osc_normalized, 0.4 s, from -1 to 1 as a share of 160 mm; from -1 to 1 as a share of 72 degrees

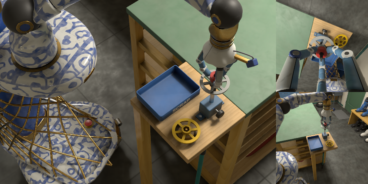R 615 126 186, 0 1 -100, -54 -84 -1, 30, tips 0 -23 147, 20 12 146, -20 12 146. Base. Camera 814 -584 1169, -31 47 -83, 87 49 -5

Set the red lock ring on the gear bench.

[0.000, 0.002, 0.000, 0.000, 0.000, -0.041, 0.86, 0.000, 0.124, -0.073, -0.159, -0.092, -0.110, 0.157, -0.096, -0.108, 0.000, 0.000, 0.000]
